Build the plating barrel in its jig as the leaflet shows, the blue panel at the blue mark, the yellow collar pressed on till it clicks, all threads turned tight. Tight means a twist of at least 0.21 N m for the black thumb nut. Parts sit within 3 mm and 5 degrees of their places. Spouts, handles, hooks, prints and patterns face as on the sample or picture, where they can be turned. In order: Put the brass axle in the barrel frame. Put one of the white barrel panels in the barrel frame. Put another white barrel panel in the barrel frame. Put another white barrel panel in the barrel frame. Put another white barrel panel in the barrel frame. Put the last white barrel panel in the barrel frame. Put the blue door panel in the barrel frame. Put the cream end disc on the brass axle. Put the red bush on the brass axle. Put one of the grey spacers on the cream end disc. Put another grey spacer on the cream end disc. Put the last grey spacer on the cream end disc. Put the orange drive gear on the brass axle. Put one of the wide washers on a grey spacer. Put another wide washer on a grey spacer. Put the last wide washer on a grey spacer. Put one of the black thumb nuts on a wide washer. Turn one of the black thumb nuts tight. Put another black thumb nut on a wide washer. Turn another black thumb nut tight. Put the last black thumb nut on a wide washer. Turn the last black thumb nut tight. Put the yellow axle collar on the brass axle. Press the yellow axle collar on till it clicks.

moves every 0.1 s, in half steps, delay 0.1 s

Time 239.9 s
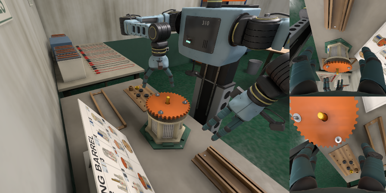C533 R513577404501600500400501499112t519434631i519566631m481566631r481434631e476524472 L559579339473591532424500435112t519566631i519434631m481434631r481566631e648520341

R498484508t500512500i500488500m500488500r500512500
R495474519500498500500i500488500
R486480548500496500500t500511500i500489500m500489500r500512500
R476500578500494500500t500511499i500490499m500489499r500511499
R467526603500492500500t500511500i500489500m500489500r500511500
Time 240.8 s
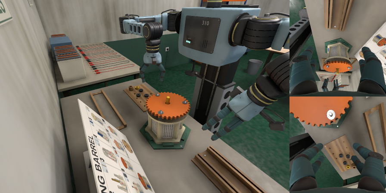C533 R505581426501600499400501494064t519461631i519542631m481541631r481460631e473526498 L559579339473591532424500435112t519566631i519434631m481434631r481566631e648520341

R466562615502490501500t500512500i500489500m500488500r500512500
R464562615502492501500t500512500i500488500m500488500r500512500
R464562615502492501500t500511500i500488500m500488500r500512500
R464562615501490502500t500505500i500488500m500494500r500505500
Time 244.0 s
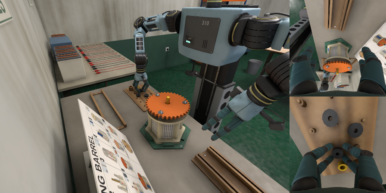C533 R490627475500600501406500466022t519481631i519519631m481519631r481481631e493533540 L559579339473591532424500435112t519566631i519434631m481434631r481566631e648520341

hold
Rt500505500i500495500m500495500r500505500
hold
Rt500505500i500495500m500495500r500505500
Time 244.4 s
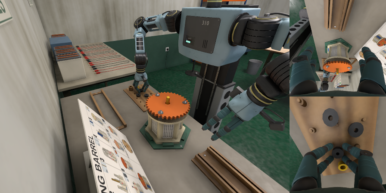C533 R490627475500600501406500466015t519484631i519516631m481516631r481484631e493533541 L559579339473591532424500435112t519566631i519434631m481434631r481566631e647520341

Rt500505500i500495500m500495500r500505500
Rt500505500i500495500m500495500r500505500
Rt500504498i500495498m500494498r500505498
Rt500511495i500484493m500484493r500516493
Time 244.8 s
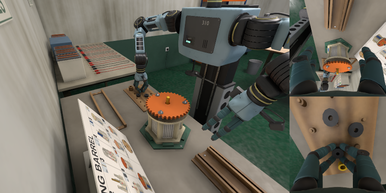C533 R490627475500600501406500466005t519490631i519511631m481510631r481489631e493533541 L559579339473591532424500435112t519566631i519434631m481434631r481566631e647520341

R502496501t500516491i500475486m500476486r500524486
R502480501500498500500t500514493r500523488
R503458497500496500500t500512494i500481489m500481489
R514432479500488500500t499511495i500482490m500483491r500517491
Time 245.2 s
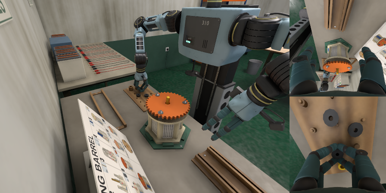C533 R490624475500600501406500466000t519494628i519506629m481504628r481496628e494532541 L559579339473591532424500435112t519566631i519434631m481434631r481566631e647520341

R527414453500478500500m500484491r500515491e483484487
R544414427500466500500t499510496i500483491m500485492r500515492
R556420405500458500500i500484492m500486493r500514493
R563430392500452500500t499509496i500485492m500487493r500513493
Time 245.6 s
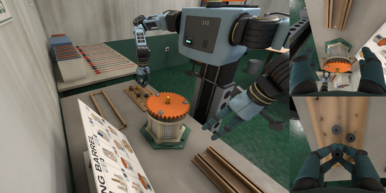C533 R496611465500600501413500451000t519494629i519506629m481504628r481496628e489531536 L559579339473591532424500435112t519566631i519434631m481434631r481566631e647520341

R566434387501450498500t499508496i500486493m500489494r500511494
R567438385501448498500t499506498i500488495m500491496r500509496e430508362
R568438388500444500500t499505498i500490496m500493497r500507497e443500347
R568440388498442499500t499504498i500491496m500494497r500506497e456488344
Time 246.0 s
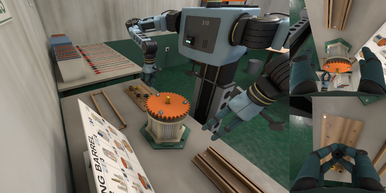C533 R506600446500600501431501428000t519494629i519507630m481504629r481495629e477532514 L559579339473591532424500435112t519566631i519434631m481434631r481566631e647520341

R568440388498440499500t499503499i500493497m500495498r500505498e473488342
R567440385498440499500t499502499i500495498m500497499r500503499e487482344
R567438385499438498500t499502500i500496499m500498500r500502500
R569440386499438498500t499501500i500497499m500499500r500502500
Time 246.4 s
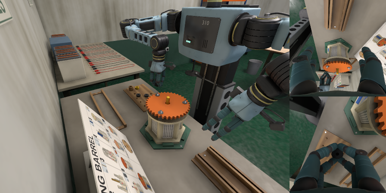C533 R517590426500600501460501408000t519493630i519507630m481505629r481494629e473530488 L559579339473591532424500435112t519566631i519434631m481434631r481566631e648520341

R568440388498440499500i500498499m500499500r500501500
R568440388498440499500t499500500i500498499m500501500
R566442387498442499500i500499500r500501500
R567448383498442499500t499499500m500501500r500499500
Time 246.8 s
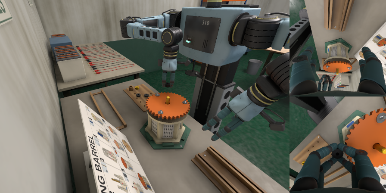C533 R528580407500600501493501400000t519493630i519508630m481506630r481494630e479525464 L559579339473591532424500435112t519566631i519434631m481434631r481566631e648520341

R567458383498442499500i500499500m500501500
R564484388498442499500i500500499
R557512401498446499500i500501500m500502501
R538536433498460499500r500499501
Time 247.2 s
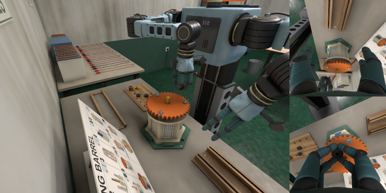C533 R539576388500600502526502404000t519492630i519508630m481506630r481493630e491523446 L559579339473591532424500435112t519566631i519434631m481434631r481566631e648520341

R519544466i500499500m500501500
R504536491496490499500r500500501
hold
hold
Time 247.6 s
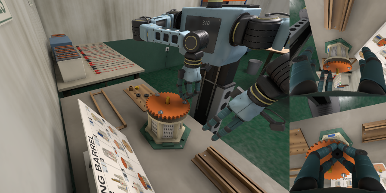C533 R541582383500600501536501407000t519492630i519507630m481507630r481493630e494525443 L559579339473591532424500435112t519566631i519434631m481434631r481566631e648520341

Ri500501500r500499500
Rm500501501
hold
hold
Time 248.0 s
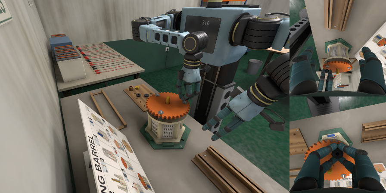C533 R541582383501600501536500407000t519492630i519508630m481507630r481493630e494525443 L559579339473591532424500435112t519566631i519434631m481434631r481566631e648520341

Rr500499500
hold
hold
hold
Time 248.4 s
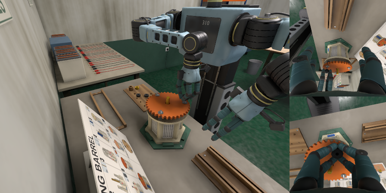C533 R541582383501600501536500407000t519492630i519508630m481508631r481492630e494525443 L559579339473591532424500435112t519566631i519434631m481434631r481566631e648520341

hold
hold
Ri500499500
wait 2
R501504504495500503500
R501512504493500504500
R501516504i500501500
R501518502
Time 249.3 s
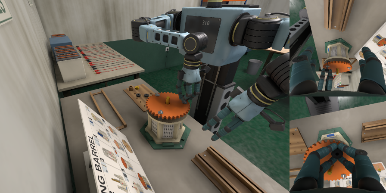C533 R541584383499600498536498407000t519492630i519508630m481508631r481492630e493526444 L559579339473591532424500435112t519566631i519434631m481434631r481566631e648520341

R501512502
hold
Ri500499500
Rm500499499r500501499
Rt500501500i500498499m500498499r500502499
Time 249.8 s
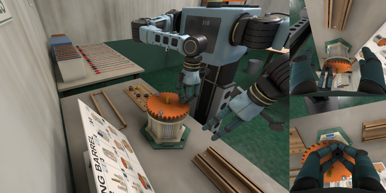C533 R541585383499600498536498407000t519492630i519508630m481508631r481492630e493526444 L559579339473591532424500435112t519566631i519434631m481434631r481566631e648520341

hold
R501500504500526500500i500497499m500497499
R499500502498574499500r500502499
R499500502498616499500m500498499r500502500
R499500502498642499500i500498500r500501500
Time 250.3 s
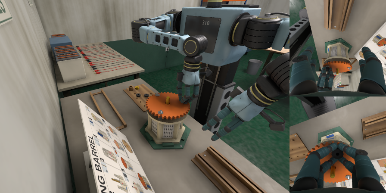C533 R541585383498600498505498400000t519492630i519508630m481508631r481492630e494527443 L559579339473591532424500435112t519566631i519434631m481434631r481566631e648520341

R499500502500650500500i500499500m500499499e507518496
R499500502500654500500t499500500m500499500
R499502502498654499500i500500499r500500501
R499502504498654499500
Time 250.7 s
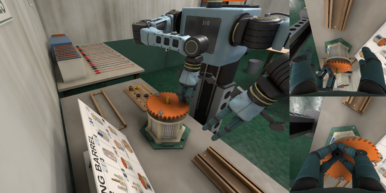C533 R541585383497600501420498440000t519492630i519508630m481508631r481492631e495529443 L559579339473591532424500435112t519566631i519434631m481434631r481566631e648520341

R499500504498654499500i500501500
R499500504498654499500m500500499
R499500504500652500500r500499500
R499502504500652500500
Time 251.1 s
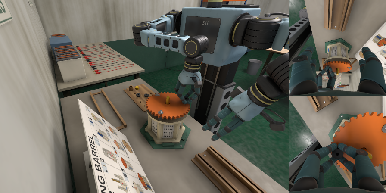C533 R541585383498600502401498512000t519492630i519508630m481509630r481492631e495531443 L559579339473591532424500435112t519566631i519434631m481434631r481566631e648520341

R499502504500654500500m500499500e504520501
R499500504498654499500
R499500504498654499500t500501500i500499500m500498500r500501499
R499500504498654499500i500498500
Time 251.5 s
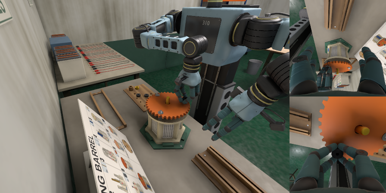C533 R541586383501600503446498584000t519492631i519508630m481508631r481492631e495534443 L559579339473591532424500435112t519566631i519434631m481434631r481566631e648520341

R499500504500654500500i500499500
R501500504500654500500e503524503
R501500504500654500500m500499500
R499500504500654500500t499500500r500500501
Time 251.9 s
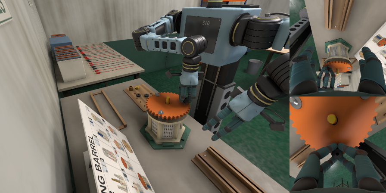C533 R541586383502600501540498592000t519492631i519507630m481508631r481492630e495537444 L559579339473591532424500435112t519566631i519434631m481434631r481566631e648520341

R501500504500652500500i500501500
R501500502498652499500
R501502502499652498500m500500499
R501502502499654498500e501508502
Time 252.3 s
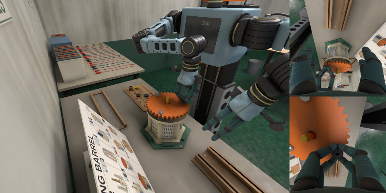C533 R541586383502600499592498539000t518492631i519508630m481509631r481492631e495541445 L559579339473591532424500435112t519566631i519434631m481434631r481566631e648520341

R501500502499654498500r500499500
R501500502500654500500m500499500
R501500502500628500500
R501500502500580500500
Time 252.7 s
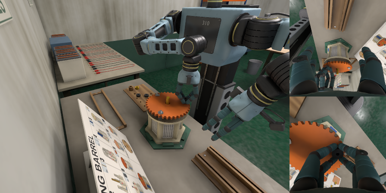C533 R541586383501600498590499456000t518492631i519508630m481509631r481492631e496542445 L559579339473591532424500435112t519566631i519434631m481434631r481566631e648520341

hold
hold
hold
hold
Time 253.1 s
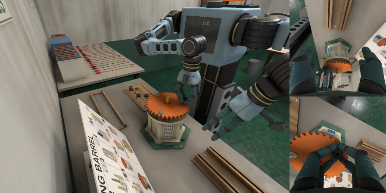C533 R541586383500600498582499442001t518492631i519508630m481509631r481492631e496543445 L559579339473591532424500435112t519566631i519434631m481434631r481566631e648520341

R499500504500500500500t500499500
Rt500497500i500503500m500502500r500497500
R499500504502500501500t500493500i500507500m500507500r500492500
R499500504504498501500t500490501i500510501m500510500r500489501
R499500502504496501500t500491501i500510501m500509500r500489501
R499500502504486501500t500495500
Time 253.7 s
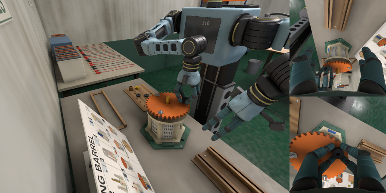C533 R541586383500600499582500443017t519483631i519516631m481517631r481483631e497543445 L559579339473591532424500435112t519566631i519434631m481434631r481566631e648520341

R501500502502448501500i500503500r500497500
R501498502500406500500
R501498504500372500500
R499498504500360500500
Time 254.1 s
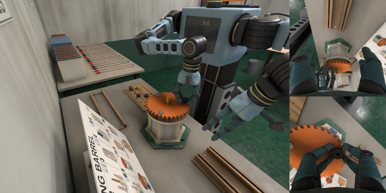C533 R541586383500600500598500482022t519481631i519519631m481519631r481480631e496540444 L559579339473591532424500435112t519566631i519434631m481434631r481566631e648520341

R499500504499356502500
R501500502499354502500
R501498502499354502500
R501498502502354501500
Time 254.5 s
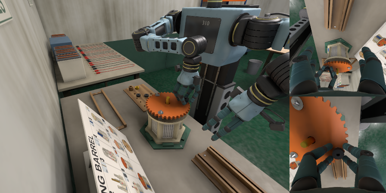C533 R541586383500600500580500560022t519481631i519519631m481519631r481480631e495536444 L559579339473591532424500435112t519566631i519434631m481434631r481566631e648520341

R499498502502354501500e499486498
R501500502502354501500
R501500502500354500500
R501498504500354500500
